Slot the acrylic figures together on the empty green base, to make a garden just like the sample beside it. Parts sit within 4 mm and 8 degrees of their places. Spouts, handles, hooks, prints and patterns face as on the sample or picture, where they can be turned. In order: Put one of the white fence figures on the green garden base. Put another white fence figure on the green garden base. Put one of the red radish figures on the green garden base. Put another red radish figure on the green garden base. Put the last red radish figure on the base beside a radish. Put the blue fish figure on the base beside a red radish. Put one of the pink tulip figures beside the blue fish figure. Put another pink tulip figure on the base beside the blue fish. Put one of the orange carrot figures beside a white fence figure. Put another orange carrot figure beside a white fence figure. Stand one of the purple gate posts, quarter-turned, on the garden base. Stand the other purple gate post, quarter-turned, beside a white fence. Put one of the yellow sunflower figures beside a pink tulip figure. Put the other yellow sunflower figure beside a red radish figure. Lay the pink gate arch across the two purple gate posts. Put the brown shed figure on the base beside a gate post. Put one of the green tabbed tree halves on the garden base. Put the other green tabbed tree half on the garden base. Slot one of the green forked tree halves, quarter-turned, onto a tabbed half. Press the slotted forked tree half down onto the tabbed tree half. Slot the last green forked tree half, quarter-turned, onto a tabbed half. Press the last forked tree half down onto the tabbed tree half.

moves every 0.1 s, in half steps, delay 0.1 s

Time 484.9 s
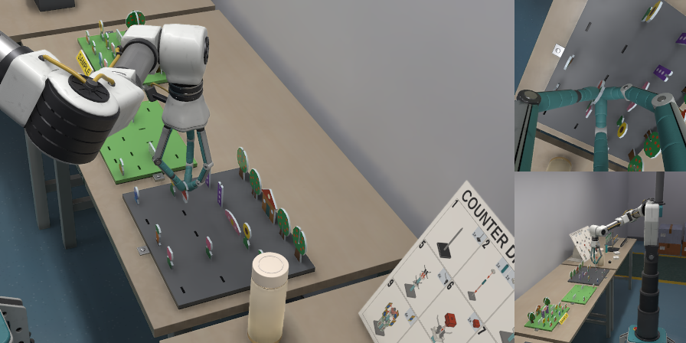C537 R480749572501600500592499540000t500493698i504503699m497503698e447656486

R423500621e522542582
R420504621e519544588
R421506619e513546593
R421508619501500498500e509548597
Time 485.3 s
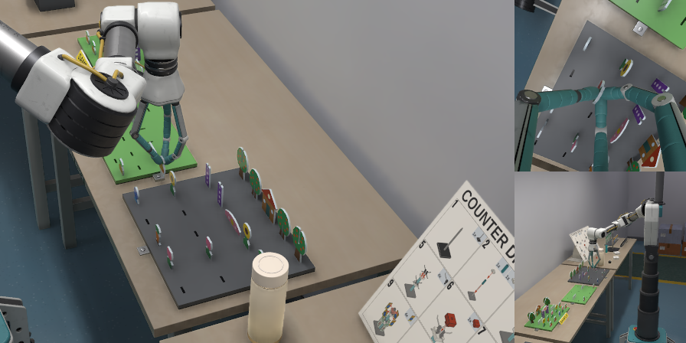C537 R467749592501600500592499540000t500493698i504503699m497503698e451663500

R423508621e505546602
R421510619e501544606
R421512619
R421514619
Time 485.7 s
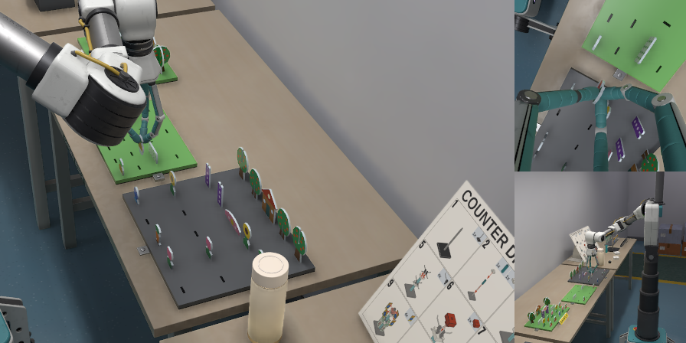C537 R455751611501600500592499540000t500493698i504503699m497503698e453671518

R423516621
R422522618501500498500
R424526616e472530616
R425532615e466526613
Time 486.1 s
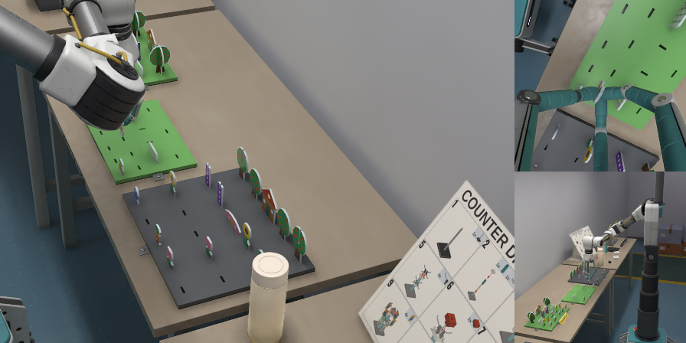C537 R443754631501600500592499540000t500493698i504503699m497503698e450678537

R428538612e461524609
R438546594e457524593
R449550575
R467548548
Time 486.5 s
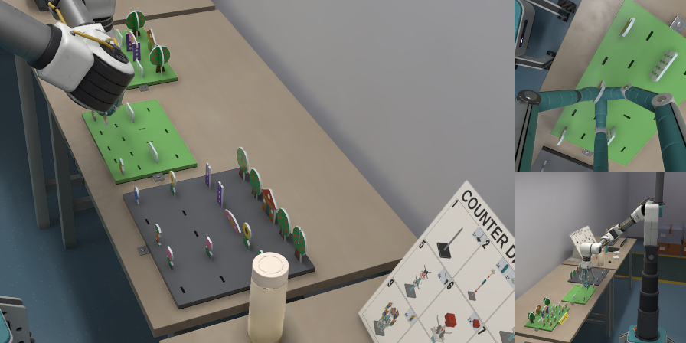C537 R431762650502600500592498540000t500493698i504503699m497503698e442684559

R481540526
R492526509
hold
hold
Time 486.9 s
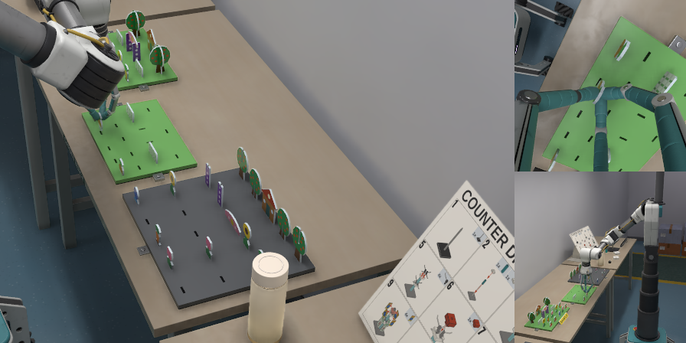C537 R429768653502600500592498540000t500493698i504503699m497503698e439685562

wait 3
R499500502
R497502503
R496506502
R497508500
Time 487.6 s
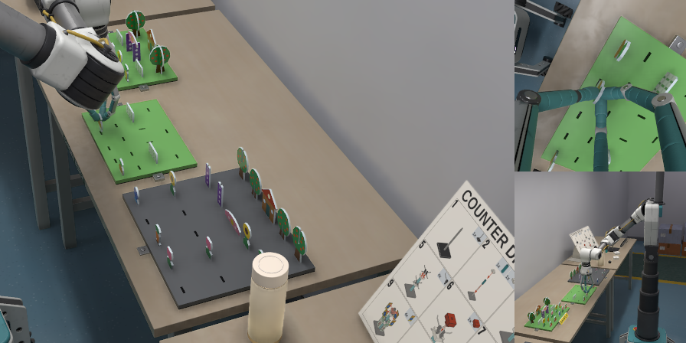C537 R429768653502600501592498540000t500493698i504503699m497503698e439686562

R497510500
R499512502
R499512502
R497512500
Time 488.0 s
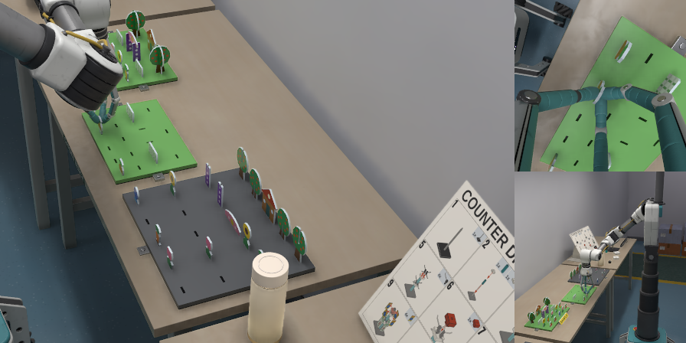C537 R429770653502600501592498540000t500493698i504503699m497503698e439686562

R497512500
R497514500
hold
R498508499
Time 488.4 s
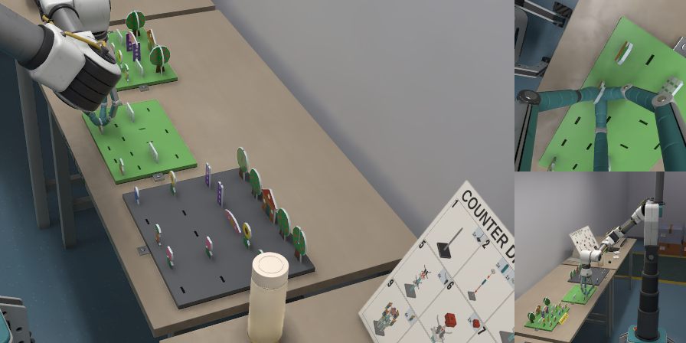C537 R429772653502600501591498540000t500493698i504503699m497503698e438687563

hold
hold
R499504502t500513495i482489492m517489492
R500500500t500500501i500500501m500500501
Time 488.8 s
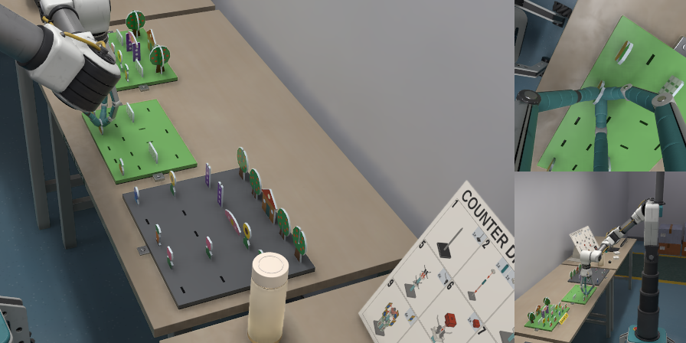C537 R429772653502600501591498540000t500493698i504503699m497503698e438687562

Rt500499500i501500500m499500500
R500498500t500499500i501501500m499501500
R499484502t500499499i501500499m499500499
R500464497t500498499i502501499m498501499
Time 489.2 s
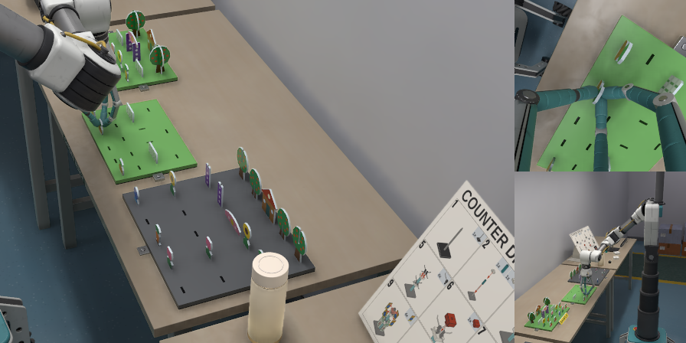C537 R429772653502600501591498540004t500490698i506505699m495505699e438687563

R510442477t500494500i506503500m494503500e529480475
R520430449t500493501i507503501m493503501e541474449
R535436417t500496502e548474417
R544450393499500502500t500500501e544476393
